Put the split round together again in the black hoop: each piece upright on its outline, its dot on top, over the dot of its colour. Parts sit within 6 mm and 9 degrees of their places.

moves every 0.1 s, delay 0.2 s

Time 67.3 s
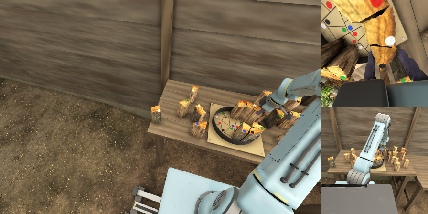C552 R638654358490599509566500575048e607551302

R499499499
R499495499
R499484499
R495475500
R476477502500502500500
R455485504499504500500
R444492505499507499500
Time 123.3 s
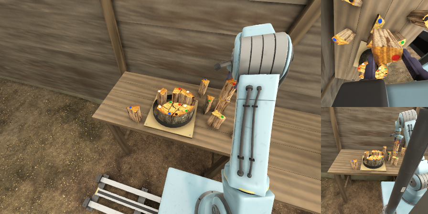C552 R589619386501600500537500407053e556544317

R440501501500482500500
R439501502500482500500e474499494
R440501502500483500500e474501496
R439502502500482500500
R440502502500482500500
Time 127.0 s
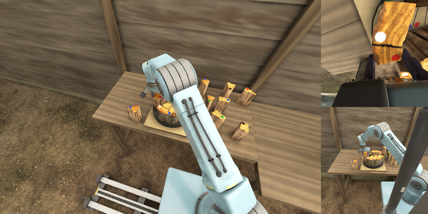C552 R493654391500600501593500462053e512564322

hold
R500501500500500500510
R500501500500500500506
hold
R500500500
hold
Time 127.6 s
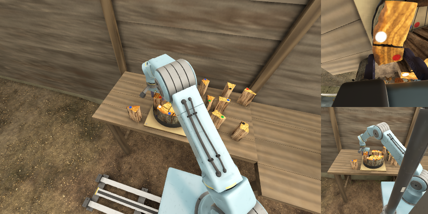C552 R492654391501600501593500462059e512564322

hold
R499498500
R498495501
R499484501
R497475499500502500496
R488476492500514500500
R478485486500527500495e480494483
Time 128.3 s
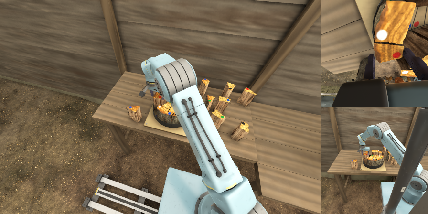C552 R492651391501600501593500462059e512563321

R475493485500535500500e475499482
R477498486500541500500
R480501488500543500500
R480500488500543500496
R479501487500544500500
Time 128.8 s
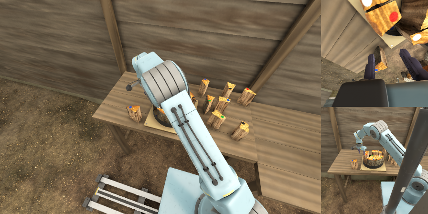C552 R481643385501600500555500416053e500561312

R479502487500542500500
R478503487500539500500
R478504486501534500500
R484506490501520500500
R490506494500508500500
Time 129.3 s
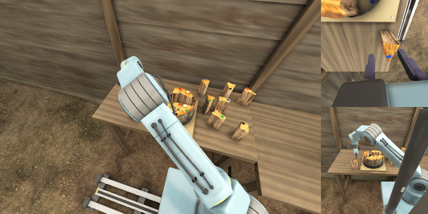C552 R470644378500600500486500401049e490564305

R497504498
hold
R500500500500500501500
hold
R500500500500500500500
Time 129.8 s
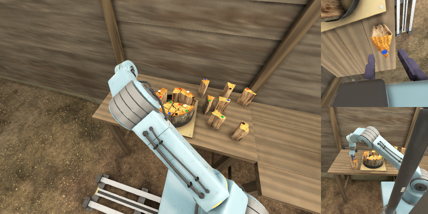C552 R465646375500600500467501405049e486566302

hold
hold
R500506501500499500500
R500513501500497500500
R500519501
R500521500
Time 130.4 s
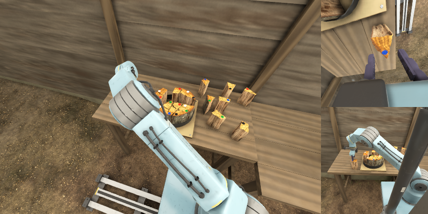C552 R465649376500600500469500405049e486567303

R500517499
R499511498
R499505498
R499502498
hold
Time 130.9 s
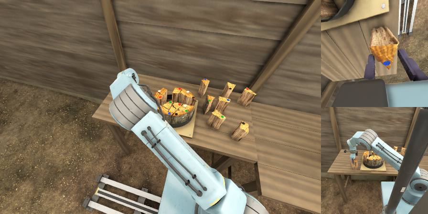C552 R465657375500600500470500405049e484570304

hold
R500500500500500500460
R500500500500500500460
R500500500500500500460
R500500500500500500490
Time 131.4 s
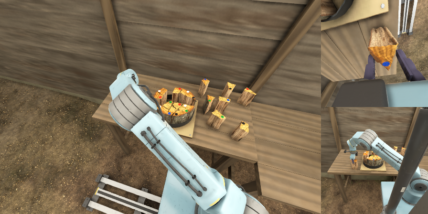C552 R464657375500600501470501405040e484570304

R500500500500500500490
R500500500500500500490
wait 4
R500491500
R501481500
R502467500500496500500
R504458500500490500500
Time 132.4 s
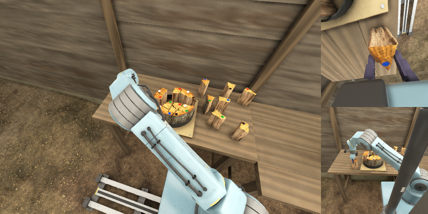C552 R465654375500600500470500405039e485568303

R506456501500476500500
R509465501500462500500
R511472501499456500500
R514474501499454500500
R516477502500455500500
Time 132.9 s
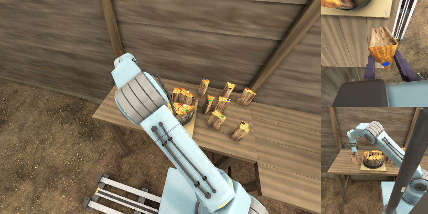C552 R468634375500600501513501401039e495556302

R519480502500454500500
R523484502500453500500
R525488502500455500500e522486502
R528492502500460499500
R529494502500466499500
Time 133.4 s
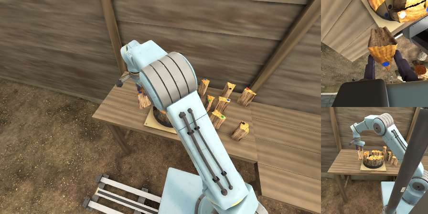C552 R479624376500600501585501447039e509547304

R524497502500479500500
R515499501500492500500
R507499501
hold
R501500500500500500500
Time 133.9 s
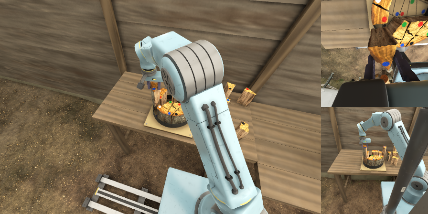C552 R491622377500600501599500487039e516543304

hold
hold
hold
R500502500500499500500
R500506500
R500512500
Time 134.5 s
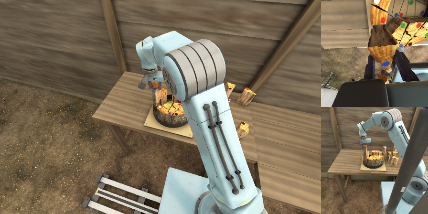C552 R491622377500600501599500487039e517543304

R500518500
R502523501
R504525502
R504529502
R502530501
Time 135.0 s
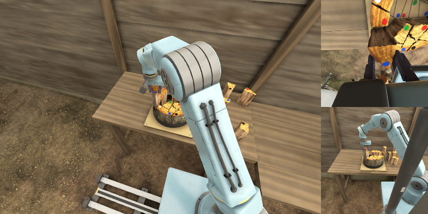C552 R491630377500600501599500488039e516545307

R501531500
R500527500
R500524500
R499520501
R499515501
